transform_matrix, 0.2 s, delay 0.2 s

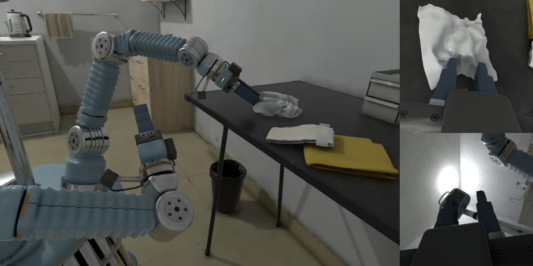R 450 -17 910, -57 61 55, -25 50 -83, 30. L 643 288 890, 83 12 -55, 14 -99 0, 28. Camera 741 -458 1104, -31 86 -41, 94 34 1
right matrix: 0.780 -0.255 -0.572 0.450 0.613 0.500 0.612 -0.017 0.130 -0.827 0.546 0.910; gripper: 0.030
left matrix: 0.541 0.136 0.830 0.643 0.072 -0.991 0.115 0.288 0.838 -0.003 -0.546 0.890; gripper: 0.028

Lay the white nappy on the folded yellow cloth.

right matrix: 0.780 -0.256 -0.572 0.449 0.613 0.501 0.611 -0.017 0.130 -0.827 0.547 0.910
left matrix: 0.539 0.136 0.831 0.643 0.072 -0.991 0.116 0.288 0.839 -0.003 -0.544 0.891; gripper: 0.042
